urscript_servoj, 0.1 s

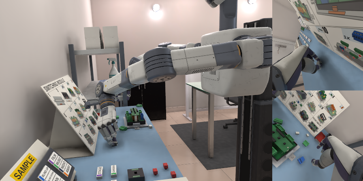R joints 112 72 -124 119 64 -46 43, 516 -297 99, 0 -1 -100, 97 25 0, 28, tips 15 17 124, 15 77 126, 6 43 74, -10 40 66, -21 39 59. L joints 87 1 -112 57 80 -107 118, 581 101 16, -35 13 -93, -34 -94 0, 2, tips 15 -35 125, 15 -60 127, 7 -44 74, -10 -40 66, -21 -39 59. Torso joints 636. Base. Camera 560 860 351, -11 -98 -18, -99 12 -6
servoj([1.9580, 1.2608, -2.1555, 2.0834, 1.1210, -0.8031, 0.7572]) # right
rq_move(181) # right
set_thumb([0.015, 0.017, 0.124]) # right
set_index([0.015, 0.077, 0.126]) # right
set_middle([0.006, 0.043, 0.074]) # right
set_ring([-0.010, 0.040, 0.066]) # right
set_little([-0.021, 0.039, 0.059]) # right
servoj([1.5185, 0.0262, -1.9631, 0.9994, 1.3924, -1.8662, 2.0540]) # left
rq_move(250) # left
set_thumb([0.015, -0.035, 0.125]) # left
set_index([0.015, -0.060, 0.127]) # left
set_middle([0.007, -0.044, 0.074]) # left
set_ring([-0.010, -0.040, 0.066]) # left
set_little([-0.021, -0.039, 0.059]) # left
set_torso([0.636])
set_base([0.000, 0.000, 0.0000])

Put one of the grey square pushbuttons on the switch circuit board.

servoj([1.9580, 1.2599, -2.1555, 2.0818, 1.1226, -0.8028, 0.7560]) # right
set_index([0.015, 0.076, 0.125]) # right
servoj([1.5152, 0.0257, -1.9628, 0.9980, 1.3939, -1.8630, 2.0533]) # left
rq_move(255) # left
set_thumb([0.017, -0.049, 0.120]) # left
set_index([0.018, -0.045, 0.121]) # left
set_middle([0.007, -0.044, 0.071]) # left
set_ring([-0.010, -0.040, 0.063]) # left
set_little([-0.021, -0.039, 0.056]) # left
set_base([0.000, 0.000, -0.0001])
